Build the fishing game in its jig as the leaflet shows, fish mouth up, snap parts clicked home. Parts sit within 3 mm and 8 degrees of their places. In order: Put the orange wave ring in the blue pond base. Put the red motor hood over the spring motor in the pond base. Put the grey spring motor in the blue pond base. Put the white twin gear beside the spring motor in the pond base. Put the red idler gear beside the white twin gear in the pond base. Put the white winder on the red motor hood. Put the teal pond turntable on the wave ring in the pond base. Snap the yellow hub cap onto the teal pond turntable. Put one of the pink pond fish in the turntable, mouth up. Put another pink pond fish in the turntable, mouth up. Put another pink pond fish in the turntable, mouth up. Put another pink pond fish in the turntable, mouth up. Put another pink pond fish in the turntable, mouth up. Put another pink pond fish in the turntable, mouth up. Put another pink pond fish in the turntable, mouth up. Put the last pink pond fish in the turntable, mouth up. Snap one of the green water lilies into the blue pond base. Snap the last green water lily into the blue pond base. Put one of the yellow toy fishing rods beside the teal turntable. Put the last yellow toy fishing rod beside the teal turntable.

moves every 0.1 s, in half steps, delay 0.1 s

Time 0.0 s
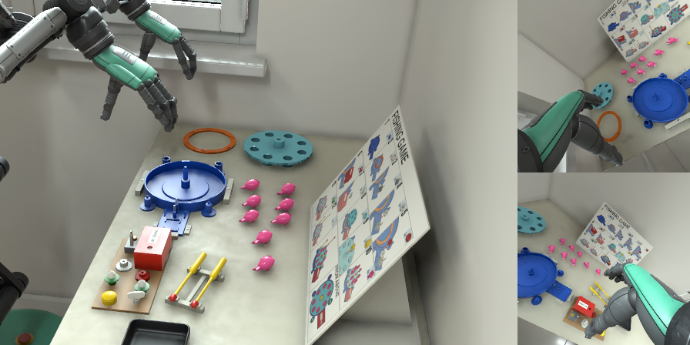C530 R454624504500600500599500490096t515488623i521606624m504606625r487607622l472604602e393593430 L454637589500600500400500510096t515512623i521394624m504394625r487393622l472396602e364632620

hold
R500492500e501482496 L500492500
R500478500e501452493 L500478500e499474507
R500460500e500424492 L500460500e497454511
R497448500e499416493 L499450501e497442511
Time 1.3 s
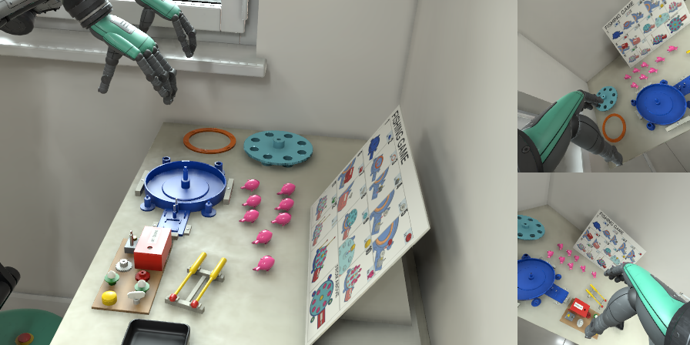C530 R454611504500600500599500490096t515488623i521606624m504606625r487607622l472604602e392568429 L454624589499600500400500510096t515512623i521394624m504394625r487393622l472396602e363615624

L500498500 B501500500
B506503500
B515506500
B522509500
B522509500
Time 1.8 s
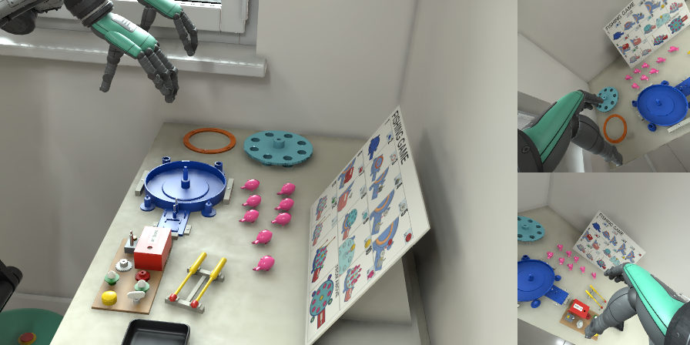C530 R455610504501600500599499490096t515488623i521606624m504606625r487607622l472604602e395568429 L454623589500600500400500510096t515512623i521394624m504394625r487393622l472396602e366615624

B515507500
B507502500
B506500499
B511499498
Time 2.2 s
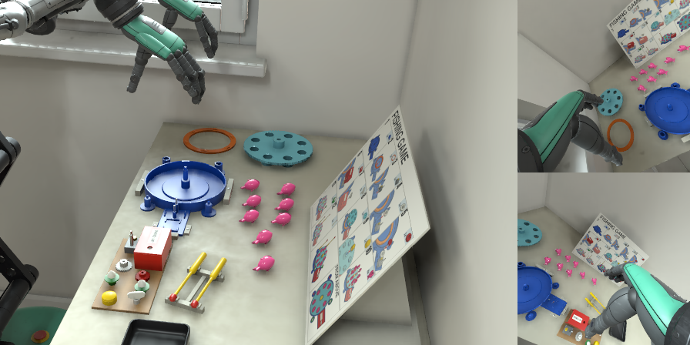C530 R466612507499600500599501490096t515488623i521606624m504606625r487607622l472604602e402568431 L465625593499600499400499510096t515512623i521394624m504394625r487393622l472396602e373615627

B520499497
B527498496
B534498494
B538498494
